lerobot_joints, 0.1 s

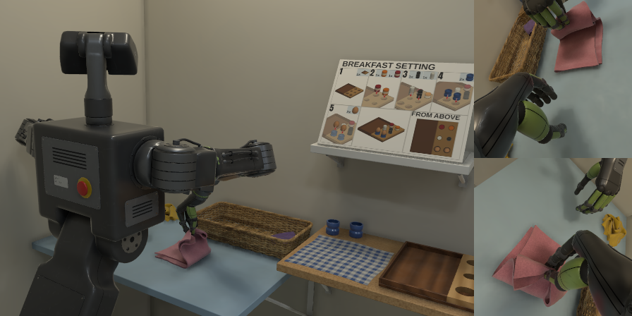R joints 85 8 -110 77 103 -44 -28, 451 75 97, -1 -18 -98, -2 98 -18, 1, tips 14 37 125, 20 52 126, 6 53 126, -13 47 121, -28 49 109. L joints 81 68 -112 95 120 -31 -56, 450 308 81, 1 -1 -100, -52 85 -1, 46, tips 15 -16 125, 21 -77 125, 4 -77 125, -13 -78 122, -27 -79 109. Torso joints 473. Base. Camera -708 -872 707, 81 53 -23, 55 -83 2
{"right_j1.pos": 84.9, "right_j2.pos": 8.0, "right_j3.pos": -110.2, "right_j4.pos": 77.1, "right_j5.pos": 103.4, "right_j6.pos": -44.1, "right_j7.pos": -28.5, "right_grip.pos": 1, "right_thumb_x.pos": 14.4, "right_thumb_y.pos": 36.9, "right_thumb_z.pos": 124.6, "right_index_x.pos": 20.4, "right_index_y.pos": 51.9, "right_index_z.pos": 126.1, "right_middle_x.pos": 5.6, "right_middle_y.pos": 53.5, "right_middle_z.pos": 125.5, "right_ring_x.pos": -13.0, "right_ring_y.pos": 47.2, "right_ring_z.pos": 121.4, "right_little_x.pos": -28.0, "right_little_y.pos": 49.3, "right_little_z.pos": 109.3, "left_j1.pos": 81.5, "left_j2.pos": 68.5, "left_j3.pos": -112.3, "left_j4.pos": 94.5, "left_j5.pos": 119.6, "left_j6.pos": -31.4, "left_j7.pos": -56.3, "left_grip.pos": 48, "left_thumb_x.pos": 15.2, "left_thumb_y.pos": -16.4, "left_thumb_z.pos": 124.5, "left_index_x.pos": 20.8, "left_index_y.pos": -76.8, "left_index_z.pos": 125.3, "left_middle_x.pos": 4.1, "left_middle_y.pos": -77.4, "left_middle_z.pos": 125.2, "left_ring_x.pos": -12.6, "left_ring_y.pos": -77.6, "left_ring_z.pos": 121.7, "left_little_x.pos": -27.4, "left_little_y.pos": -79.2, "left_little_z.pos": 109.2, "t1.pos": 473.3, "forward.pos": 0.0, "left.pos": 0.0, "turn_left.pos": 0.0}

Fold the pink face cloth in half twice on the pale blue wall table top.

{"right_j1.pos": 83.7, "right_j2.pos": 0.1, "right_j3.pos": -111.7, "right_j4.pos": 69.8, "right_j5.pos": 102.2, "right_j6.pos": -46.2, "right_j7.pos": -26.1, "right_grip.pos": 0, "right_thumb_x.pos": 19.4, "right_thumb_y.pos": 73.4, "right_thumb_z.pos": 106.0, "right_index_x.pos": 18.9, "right_index_y.pos": 30.5, "right_index_z.pos": 115.4, "right_middle_x.pos": 5.2, "right_middle_y.pos": 42.5, "right_middle_z.pos": 119.8, "right_ring_x.pos": -12.9, "right_ring_y.pos": 46.9, "right_ring_z.pos": 121.3, "right_little_x.pos": -28.0, "right_little_y.pos": 49.3, "right_little_z.pos": 109.3, "left_j1.pos": 81.9, "left_j2.pos": 68.6, "left_j3.pos": -112.4, "left_j4.pos": 94.9, "left_j5.pos": 119.2, "left_j6.pos": -31.5, "left_j7.pos": -55.6, "left_grip.pos": 48, "left_thumb_x.pos": 15.2, "left_thumb_y.pos": -16.5, "left_thumb_z.pos": 124.5, "left_index_x.pos": 20.9, "left_index_y.pos": -77.6, "left_index_z.pos": 125.6, "left_middle_x.pos": 4.2, "left_middle_y.pos": -78.2, "left_middle_z.pos": 125.1, "left_ring_x.pos": -12.4, "left_ring_y.pos": -77.6, "left_ring_z.pos": 121.1, "left_little_x.pos": -27.3, "left_little_y.pos": -79.4, "left_little_z.pos": 109.1, "t1.pos": 472.0, "forward.pos": 0.0, "left.pos": 0.0, "turn_left.pos": 0.0}
